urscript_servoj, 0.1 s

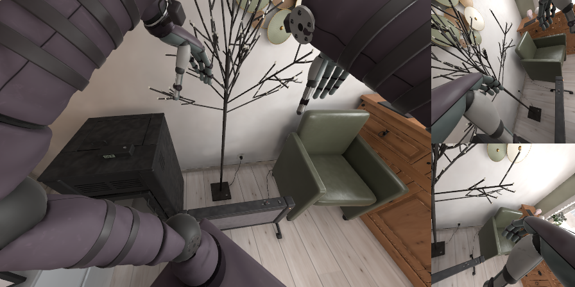R joints -39 20 28 74 -51 89 61, 484 83 1285, 0 0 -100, 100 -2 0, 99, tips 15 -15 139, 21 99 141, 4 100 141, -13 100 136, -27 102 121. L joints 7 -29 15 90 -15 82 -1, 333 362 1299, 0 0 -100, -100 0 0, 114, tips 15 24 137, 21 -109 141, 4 -109 141, -13 -110 136, -28 -111 118. Torso joints 428. Camera 47 63 1479, 56 43 -71, 61 -79 0
servoj([-0.6728, 0.3490, 0.4939, 1.2934, -0.8931, 1.5538, 1.0697]) # right
rq_move(33) # right
set_thumb([0.015, -0.015, 0.139]) # right
set_index([0.021, 0.099, 0.141]) # right
set_middle([0.004, 0.100, 0.141]) # right
set_ring([-0.013, 0.100, 0.136]) # right
set_little([-0.027, 0.102, 0.121]) # right
servoj([0.1151, -0.5035, 0.2539, 1.5657, -0.2557, 1.4374, -0.0215]) # left
rq_move(0) # left
set_thumb([0.015, 0.024, 0.137]) # left
set_index([0.021, -0.109, 0.141]) # left
set_middle([0.004, -0.109, 0.141]) # left
set_ring([-0.013, -0.110, 0.136]) # left
set_little([-0.028, -0.111, 0.118]) # left
set_torso([0.428])

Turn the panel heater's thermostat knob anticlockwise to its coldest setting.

servoj([-0.6668, 0.3239, 0.4445, 1.4591, -0.9147, 1.5019, 1.2728]) # right
rq_move(81) # right
set_thumb([0.015, -0.001, 0.139]) # right
set_index([0.021, 0.087, 0.141]) # right
set_middle([0.004, 0.088, 0.141]) # right
set_ring([-0.013, 0.088, 0.136]) # right
set_little([-0.027, 0.090, 0.121]) # right
servoj([0.1153, -0.5063, 0.2556, 1.5677, -0.2553, 1.4385, -0.0199]) # left
